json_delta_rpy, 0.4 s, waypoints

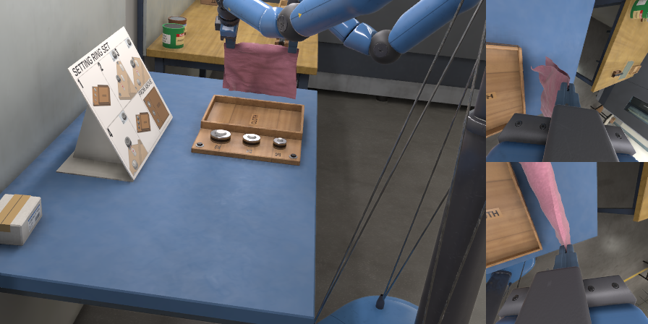R 642 -138 212, 22 -26 -94, 60 -72 34, 2. L 788 3 209, 39 -47 -79, 50 -61 62, 3. Base. Camera -608 1342 722, 62 -65 -44, -69 -72 8

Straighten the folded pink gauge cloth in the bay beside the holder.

{"right": {"position": {"x": -0.3, "y": -0.6, "z": -0.3}, "rotation": {"roll": 0.2, "pitch": 0.2, "yaw": 0.1}}, "left": {"position": {"x": 0.3, "y": 0.9, "z": 0.0}, "grip": 0.04}, "base": {"forward": -0.1, "left": 0.2, "turn_left": 0.0}}
